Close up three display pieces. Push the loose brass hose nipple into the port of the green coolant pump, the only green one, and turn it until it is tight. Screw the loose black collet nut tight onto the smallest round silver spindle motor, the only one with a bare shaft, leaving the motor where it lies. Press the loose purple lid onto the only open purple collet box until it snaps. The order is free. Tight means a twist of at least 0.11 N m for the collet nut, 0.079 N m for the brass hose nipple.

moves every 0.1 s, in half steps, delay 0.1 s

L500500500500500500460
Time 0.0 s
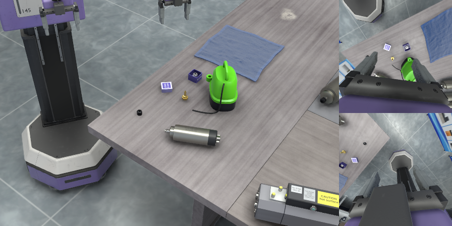C544 R413720572500600500405500470094e330661589 L510745629500600500595500530094e438650643

L501506496500496500460
L504516491500492500460
L509536477500482500466
L513556463500470500500
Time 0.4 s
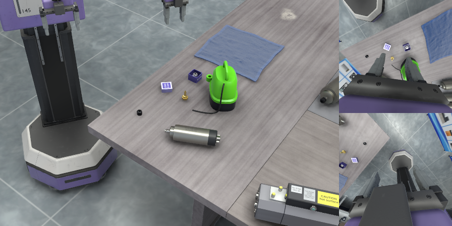C544 R413720572500600500405500470094e331661589 L510746628500600500595500533052e438650643

L519576450500460500500
L522588443500452500500
L523594438500450500500
L524596437498448499500e547558431
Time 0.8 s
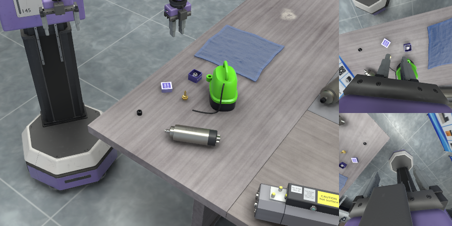C544 R413720572500600500405500470094e331661589 L514758620500600500585500552030e445655635

L523596438498448499500e545564431
L523596438498448499500
L523596438498448499500
L524596437498448499500
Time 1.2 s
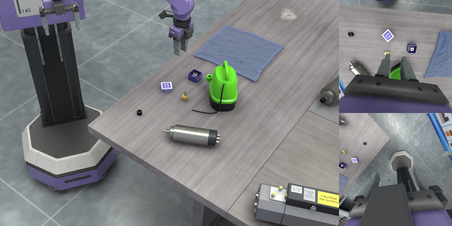C544 R413720572500600500405500470094e330661589 L518775609500600500564500577030e454667622

L524596437500450500500
L524596437500448500500
L523596438498450499500
L522592440498450499500e527590458
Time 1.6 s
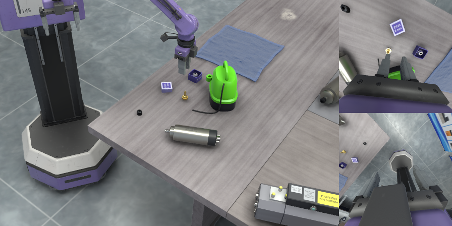C544 R413720572500600500405500470094e330661589 L522791599499600501540500592030e461680614

L519578448498458499500
L515560460498468499500
L508538474498480499500
hold
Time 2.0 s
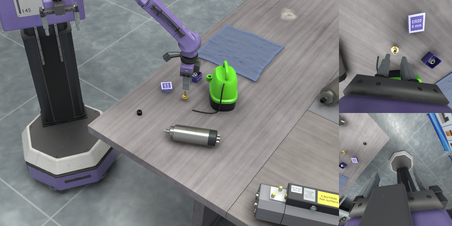C544 R413720572500600500405500470094e330661589 L525802592500600500521500598030e464692609

hold
hold
hold
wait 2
L499502502500494500496
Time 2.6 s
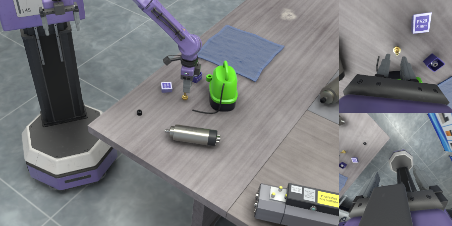C544 R413720572500600500405500470094e331661589 L525803592500600500520500598030e464692609

L496508502500488500500
L491520506500480500500
L488530507500476500500
L488534507500480500500
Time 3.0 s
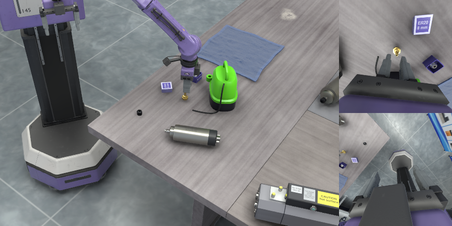C544 R413720572500600500405500470094e331661589 L524804592500600500513500599026e464693609

L492530504
hold
L500508500500498500500
hold
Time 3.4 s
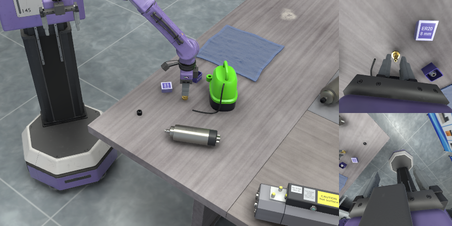C544 R413720572500600500405500470094e331661589 L523809593500600500506500600026e464695608

hold
hold
L500500500500500500474
hold
hold
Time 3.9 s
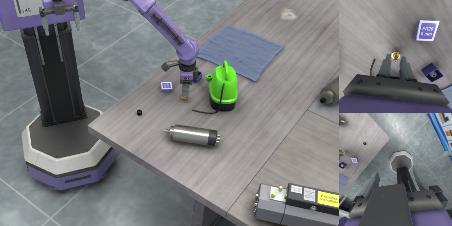C544 R413720572500600500405500470094e331661589 L523809593500600500505500600009e464696608

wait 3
L499498502
L500484500
L502468501500498500500
L508448506500486500500
